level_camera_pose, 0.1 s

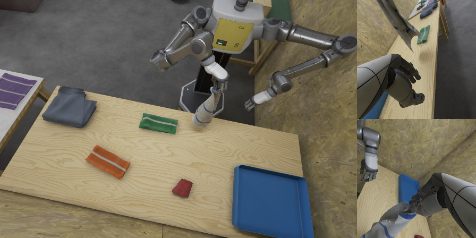R 249 678 487, 11 97 -23, 79 -23 -57, 0, tips 17 43 135, 26 55 136, 6 56 135, -11 51 131. L 559 946 559, 0 100 0, 92 0 40, 35, tips 14 -25 134, 25 -76 135, 6 -76 135, -11 -77 131. Base. Camera 1150, 7 90 42, 100 -8 0
R562670372511597477579477443000t500500500i500500500m500500500r500500500 L640737390500600500592500540035t500500500i500500500m500500500r500500500 B500500500

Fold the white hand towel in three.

R562669372t507545473i491472485m499487493r500500501 Lt499500500
